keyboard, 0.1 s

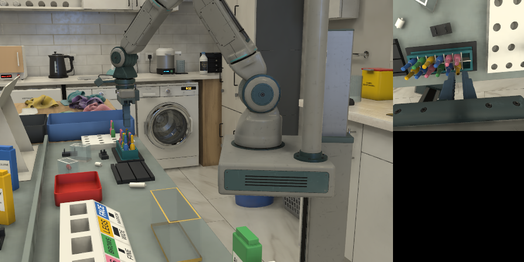R -241 274 1394, 0 100 1, -30 -1 95, 12. Base. Camera 381, 0 21 98, 100 1 0

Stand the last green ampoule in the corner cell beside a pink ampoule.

> a5 r5 w10 z10
